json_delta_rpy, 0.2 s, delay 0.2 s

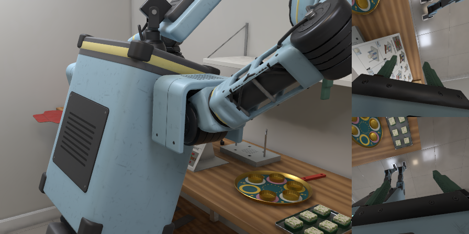R 289 -320 442, 0 0 -100, 0 -100 0, 110. L 353 315 322, 0 0 -100, -89 45 0, 67. Base. Camera -460 -874 603, 55 79 -25, 82 -57 2

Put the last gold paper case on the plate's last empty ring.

{"left": {"position": {"x": 0.0, "y": 0.9, "z": -0.1}}}
